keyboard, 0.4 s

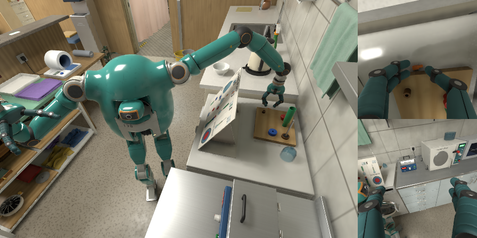R -492 405 389, 83 37 -41, -47 6 -88, 126, tips 0 -75 146, 12 74 147, -12 74 147. L 505 738 847, 1 100 0, 87 -1 -50, 29, tips 0 24 146, 12 -22 147, -12 -22 147. Base. Camera 777, -5 70 72, 100 7 0

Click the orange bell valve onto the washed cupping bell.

L> f3 s1
